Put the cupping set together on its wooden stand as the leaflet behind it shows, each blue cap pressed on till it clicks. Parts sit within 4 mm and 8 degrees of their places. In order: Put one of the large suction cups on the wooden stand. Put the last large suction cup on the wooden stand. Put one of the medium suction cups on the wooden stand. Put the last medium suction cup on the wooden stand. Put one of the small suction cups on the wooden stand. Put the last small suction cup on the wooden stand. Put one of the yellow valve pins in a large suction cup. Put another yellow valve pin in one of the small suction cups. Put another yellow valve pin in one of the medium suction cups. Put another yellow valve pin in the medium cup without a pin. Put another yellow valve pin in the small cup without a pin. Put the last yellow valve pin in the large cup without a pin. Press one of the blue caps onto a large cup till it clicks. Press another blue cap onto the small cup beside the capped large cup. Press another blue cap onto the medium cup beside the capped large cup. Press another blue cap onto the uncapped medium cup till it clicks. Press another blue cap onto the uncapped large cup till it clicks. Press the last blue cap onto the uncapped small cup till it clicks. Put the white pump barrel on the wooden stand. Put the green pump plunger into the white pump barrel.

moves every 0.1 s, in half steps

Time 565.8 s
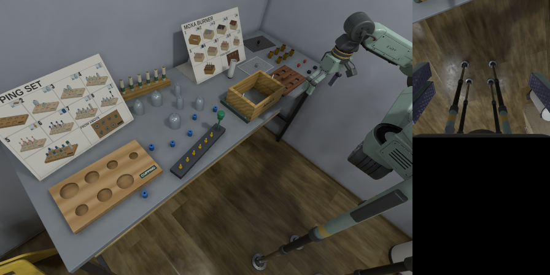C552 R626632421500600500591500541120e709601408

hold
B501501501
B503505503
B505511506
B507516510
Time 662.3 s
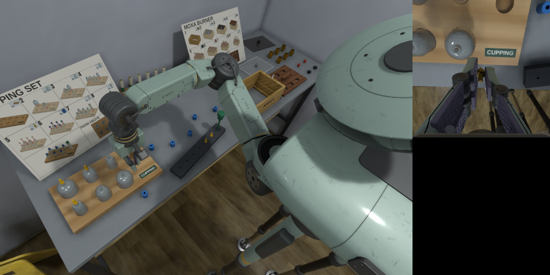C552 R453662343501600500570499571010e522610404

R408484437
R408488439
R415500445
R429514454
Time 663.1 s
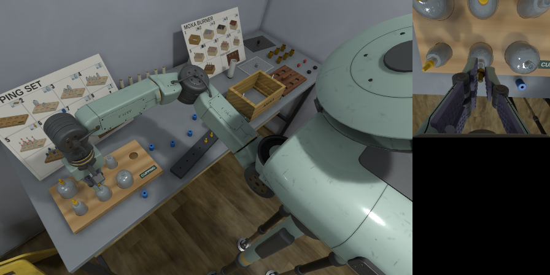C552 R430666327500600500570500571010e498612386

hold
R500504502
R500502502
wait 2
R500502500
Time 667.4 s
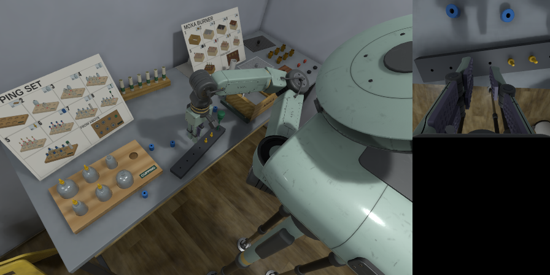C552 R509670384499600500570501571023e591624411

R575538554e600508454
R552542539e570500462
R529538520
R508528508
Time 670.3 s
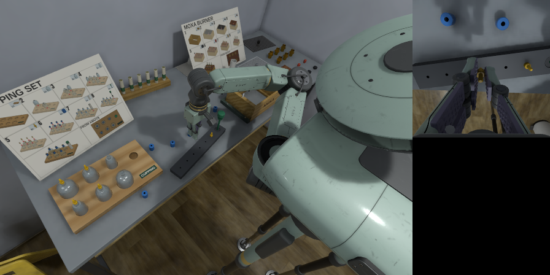C552 R503670386500600500570500571010e592620410

R400480462
R396482460
R398484460e386464503
R399486460e387470495
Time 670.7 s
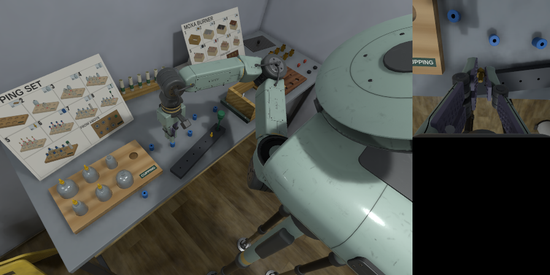C552 R481667377501600500570500571010e566613414

R400484462
R400484462
R395484460
R398484462e389516480
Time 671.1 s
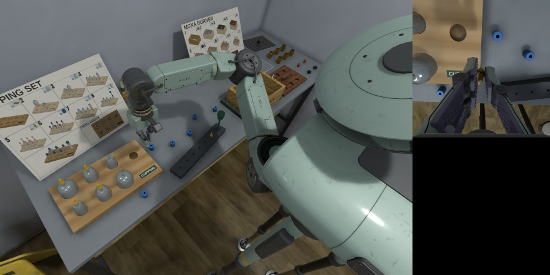C552 R459663369501600500570499571010e542609410

R398484462e390522476
R400486462e398510464
R402488464
R412502467
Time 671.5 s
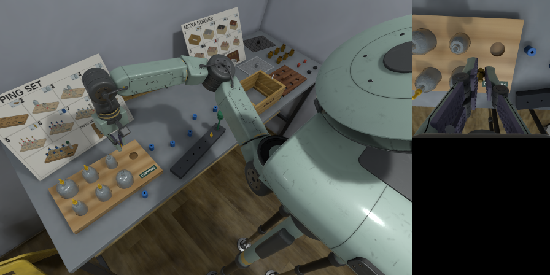C552 R440660361501600500570500571010e519611403

R424516472
R451528485
R480530495
R494524500
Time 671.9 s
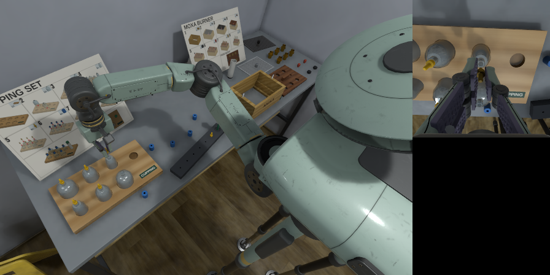C552 R429665357501600500570500571010e509614397

R498516502
hold
R502504500
R502502500
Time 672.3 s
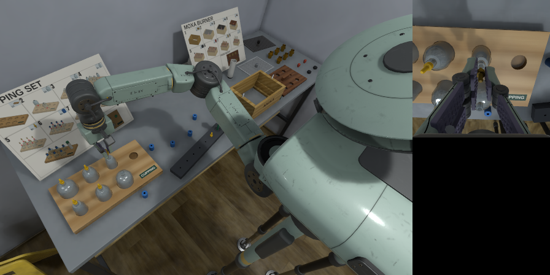C552 R429667357500600500570500571010e509615398

hold
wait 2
R500502500
R500506500
R500510500
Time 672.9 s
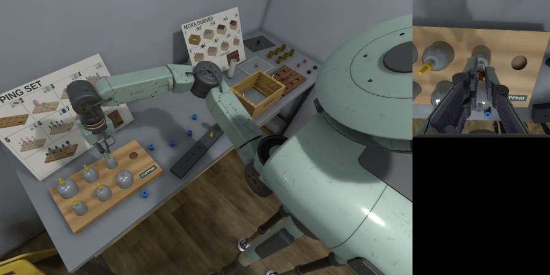C552 R429668357500600500570500571010e510615398

R500510500
R500510500
R500510500
R500510500
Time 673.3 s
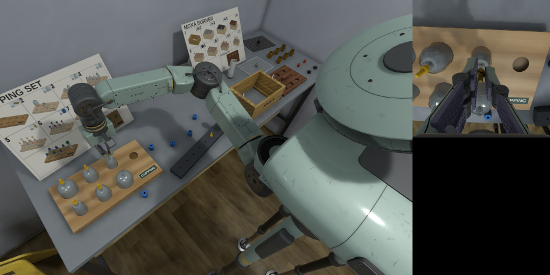C552 R429670357500600500570500571010e509617398

R500510500
R500508500
hold
hold
hold
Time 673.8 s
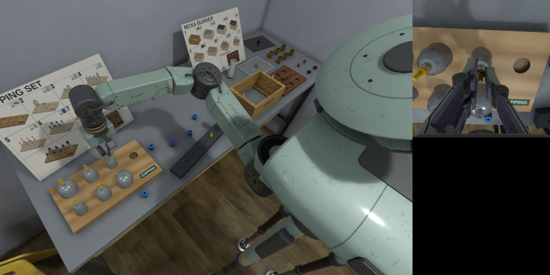C552 R429671357500600500570500571010e509617399

R500500500500500500509
hold
hold
hold
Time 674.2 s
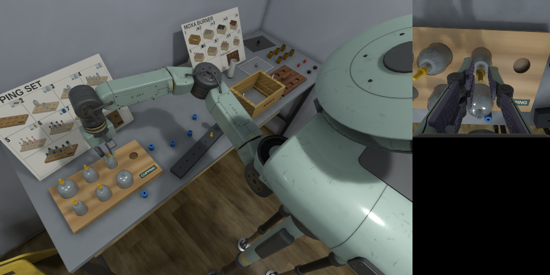C552 R429671357500600500570500571019e509617399

hold
hold
R500490500
R500470500
R506448504500502500500
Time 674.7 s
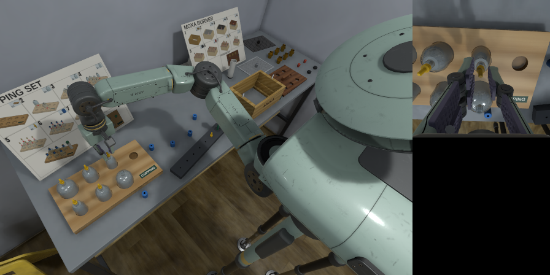C552 R429667357500600500570500571019e510616398

R516434507500504500500
R539442518500508500500
R568464530500512500500
R589490541500516500500
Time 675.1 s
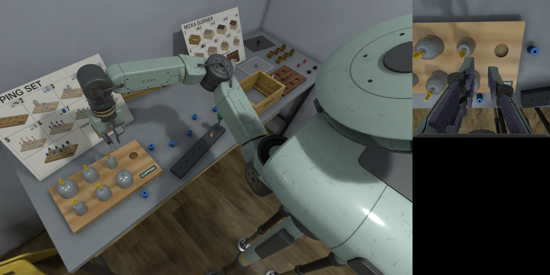C552 R440657362499600500575500566019e518610401

R599506548500520498500
R599516546500522498500
R599520546500524498500
R601520548500526498500
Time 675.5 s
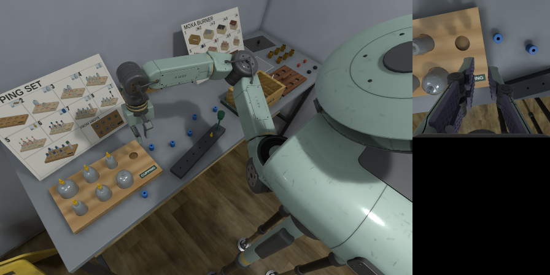C552 R461660372499600501585500552019e539610410

R603520548500528498500e613504521
R599520544498526498500e613502511
R601520544498528498500e617508505
R601520546500528498500
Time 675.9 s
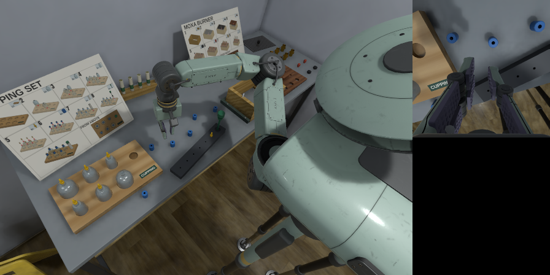C552 R480664380499600500593501537019e564611413

R601520548500528498500
R599518546500526498500
R601520546500524498500
R601520548500522498500
